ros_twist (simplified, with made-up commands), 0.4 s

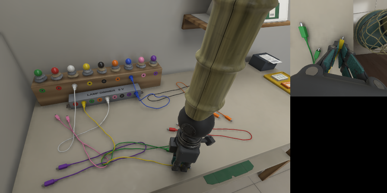R 441 -340 820, -1 0 -100, -59 81 0, 11. Base. Camera 371 -55 1351, 48 -58 -66, -75 -66 4

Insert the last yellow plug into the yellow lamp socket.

twist: {linear: {x: 0.008, y: 0.000, z: 0.054}, angular: {x: 0.00, y: 0.00, z: 0.02}}
gripper: {position: 0.000}
cmd_vel: {linear: {x: 0.000, y: 0.000}, angular: {z: 0.000}}
